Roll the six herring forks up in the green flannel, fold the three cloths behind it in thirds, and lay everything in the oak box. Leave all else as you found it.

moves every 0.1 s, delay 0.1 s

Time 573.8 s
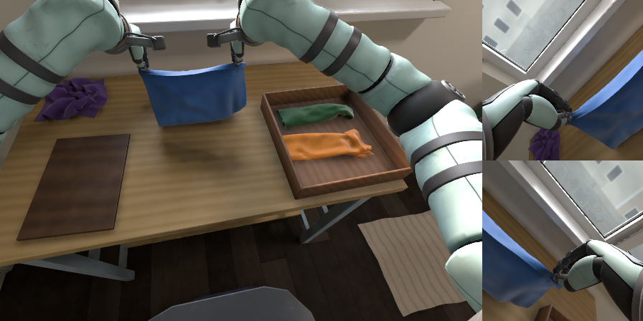C557 R503573365496599516482484597000t512535603i518546605m504545604e575554309 L452573355497599516518516403000t513464602i518454605m504454604e407559278

R504517479500500500500 L503517479
R504517479501500500500 L504517479
R504517480 L504517479501500501500
R504517480 L504517480
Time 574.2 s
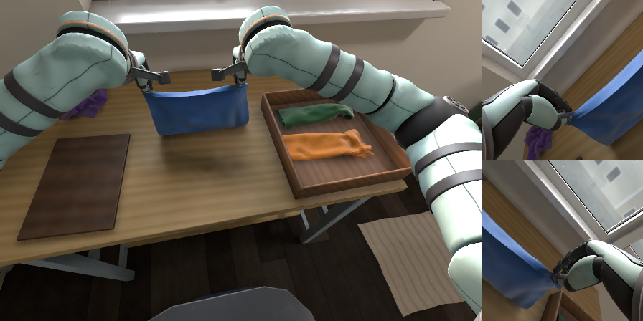C557 R505581356496598517482482597000t512535603i518546605m504545604e580560306 L453581347497598517518517403000t513464602i518454605m504454604e403565273

R503517480501500500500 L504518480501500500500
R503517480 L504518480
R504518480501500500500 L503517480501500500500
R504518480501500500500 L504517480
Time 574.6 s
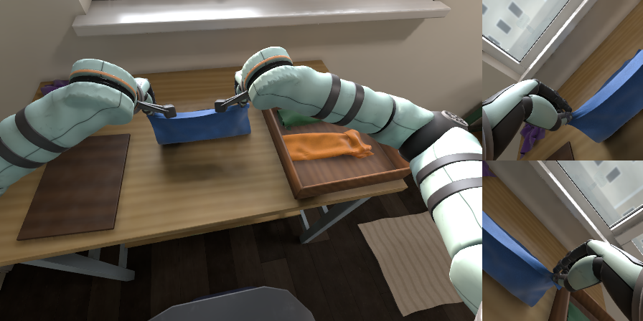C557 R506590348496598519482481596000t512535603i518546605m504545604e584565304 L455590338497598519518519404000t513464602i518454605m504454604e400571269

R504517480501500500500 L504517480501500500500
R504517480 L504517480
R503517480 L504517480
R503516480500500500500 L504517481
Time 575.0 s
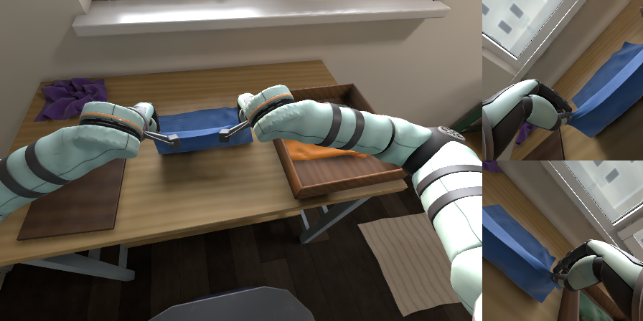C557 R508598340496598520482479596000t512535603i518546605m504545604e588571301 L456598330497598521518521404000t513464602i518454605m504454604e398578264

R504516480e505509494 L504516481e497509491
R504516481 L503516480500500501500
R504516481 L503515480
R503515480 L504515480
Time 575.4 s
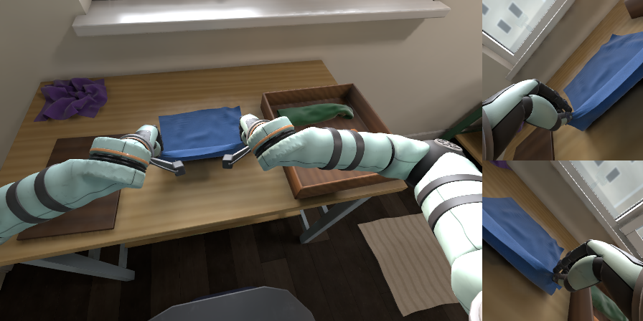C557 R510606331496598520482479596000t512535603i518546605m504545604e590576298 L458606322496598521518521404000t513464602i518454605m504454604e397582260

R503514480 L504514481
R503512481 L503513482
R504511482 L504511482
R503509483 L504509483
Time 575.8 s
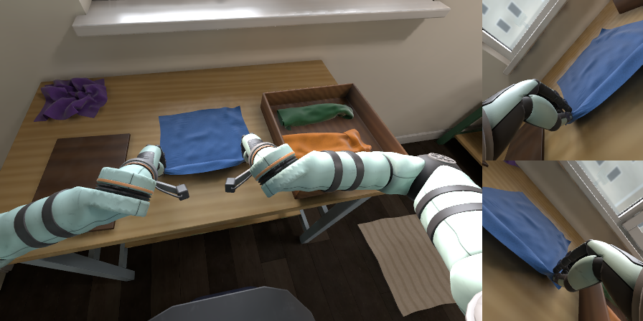C557 R511612323496598520482479596000t512535603i518546605m504545604e592581294 L459612314496598521518521404000t513464602i518454605m504454604e397588255

R503508484 L503508484e499505493
R502505487 L502505487
R502503491 L502503491
L501501495
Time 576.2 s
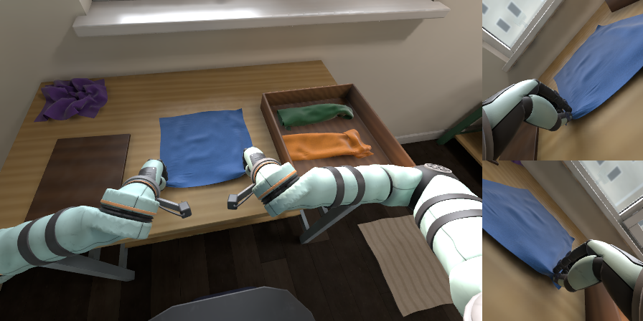C557 R512616317496598520482479596000t512535603i518546605m504545604e593585291 L460616308496598521518521404000t513464602i518454605m504454604e397591252

hold
hold
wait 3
R499499500
hold
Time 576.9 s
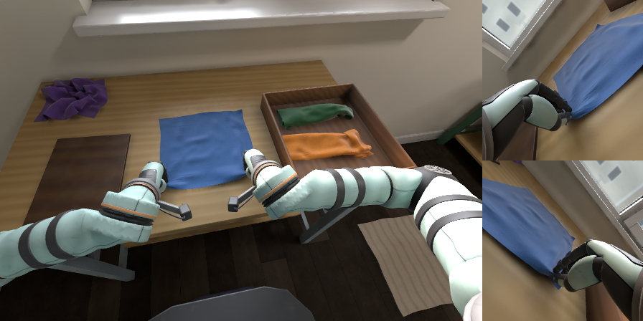C557 R512616317496598520482479596000t512535603i518546605m504545604e593586290 L460616307496598520518521404000t513464602i518454605m504454604e397592251

hold
hold
R501500497t501507498i499494498 L501499497t501495498m500500499
R501501495t501502500i499498499m500502501 L501501495t501500500i500501499m500498500
R501500494t501491501i500507500m500509501e500499501 L501501494t500511502i500492501m500491501
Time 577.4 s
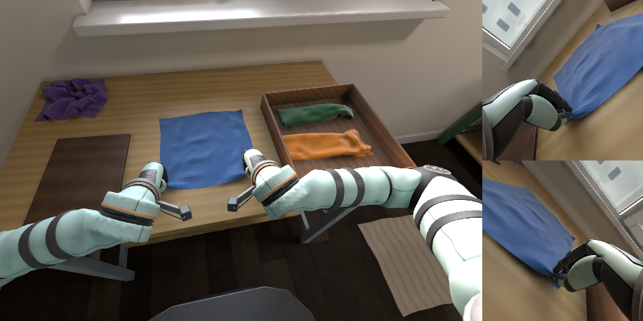C557 R512617317496598520482479596000t512535603i518546605m504545604e593586290 L461617307496598520518521404000t513464602i518454605m504454604e397592251

R501499494t501486501i500511500m500513501 L501499494t500515502i500488501m500488502
Rt500485501i500512500 Lt500515502i500488501
R500498498t500491500i500507500 Li500494500
Rt500496500 Lt500504500
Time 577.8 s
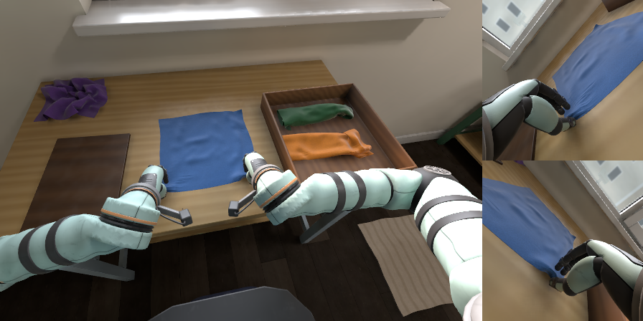C557 R512617315496598520482479596018t513525604i518555605m504556605e593586290 L461617305496598521518521404019t513476604i518444605m504444605e397593250

Lt500501500
hold
hold
R500495498 L501495498
R501492498 L501492497i500499500
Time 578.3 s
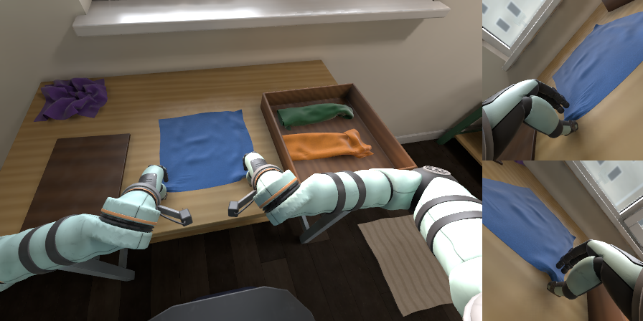C557 R512617315496598520482479596024t513520604i518557605m504558605e593586290 L461617305496598520518521404024t513479605i518443605m504442606e397593250

R501488498 L500488498
R500485499 L500485500
R498484507499500500500 L499484507499500500500e500491510
R497485516498500500500 L497484516497500499500
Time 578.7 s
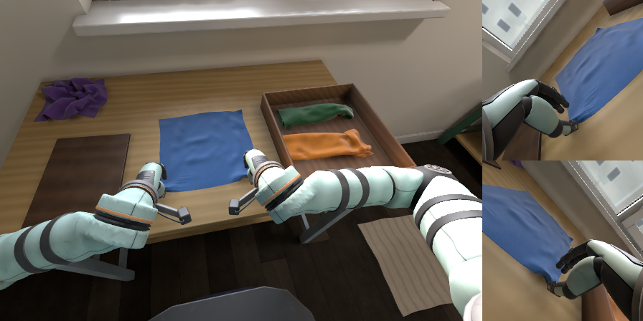C557 R513613315496598520482479596024t513520604i518558605m504558605e592586291 L461612305496598520518521404025t513479605i518442605m504442606e398593251

R496486527496500499500 L495486527496500499500
R495489536495500499500 L494489535495500499500
R495493539495500499500 L494494539495500499500
R495498539495500499500 L494498539495500499500
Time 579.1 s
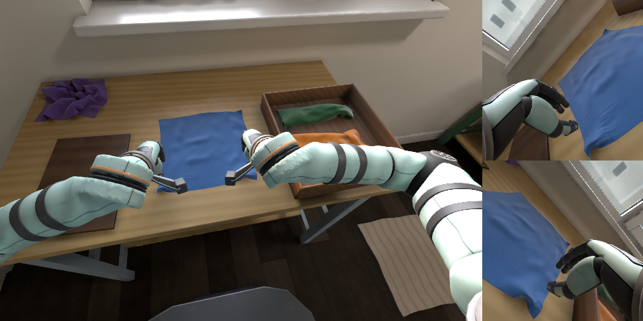C557 R511608326497599514482485597024t513520604i518558605m504558605e591579296 L459607316497599514518514403025t513479605i518442605m504442606e398587258

R495501540495500499500e490489510 L494501539496500499500
R495503538496500500500e488491510 L494503538497500499500
R495504532497500500500 L495504532497500499500
R496506526 L496506525498500499500
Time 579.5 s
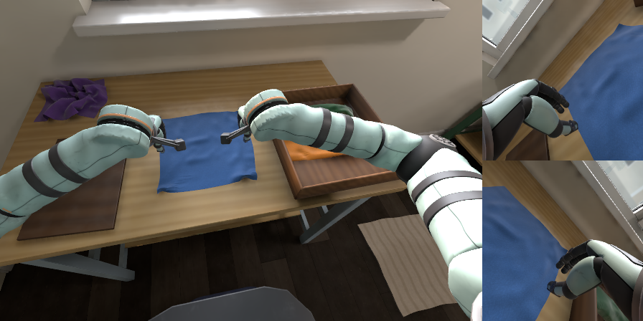C557 R509608343498600506482494598024t513520604i518558605m504558605e586574300 L456608333499600507519507402025t513479605i518442605m504442606e402582264

R497508519499500500500 L497508519499500500500
R497510514 L497510514
R498510509500500500500 L498509509500500500500
R499508504 L499507504
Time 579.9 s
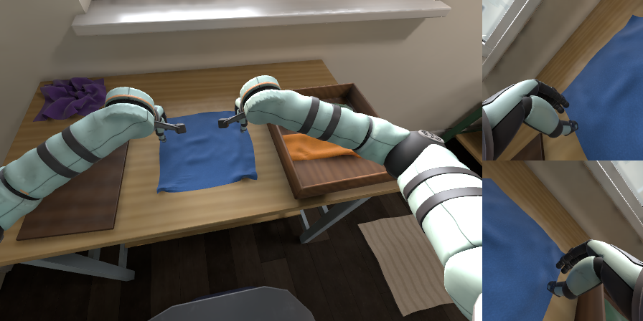C557 R507612353499600503482497598024t513520604i518558605m504558605e582575301 L455612343499600503519504402025t513479605i518442605m504442606e405581267

L499503501
L500500499
hold
hold
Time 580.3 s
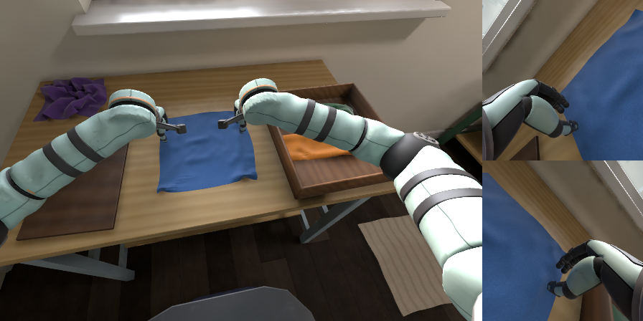C557 R507614354499600503482497598024t513520604i518558605m504558605e581576301 L455615344499600503519503402025t513479605i518442605m504442606e406582267

R500499499
R500501499 L502500499
R500503498 L503502499
R500503498 L503503498
R500503499 L502503498
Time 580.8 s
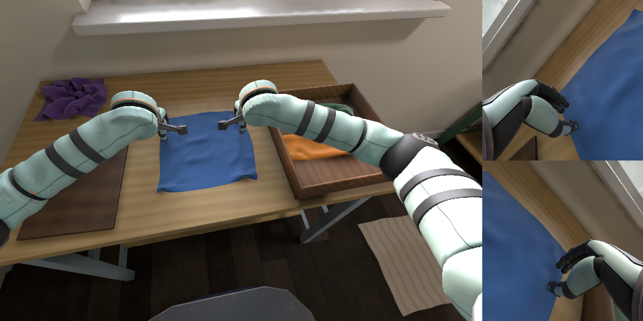C557 R507616354499600503482497598024t513520604i518558605m504558605e581576301 L455615344499600503519503402025t513479605i518442605m504442606e406582267

R500502499 L501503499
R500502498 L501502499
R500502498 L501502499
R500501499 L500502499
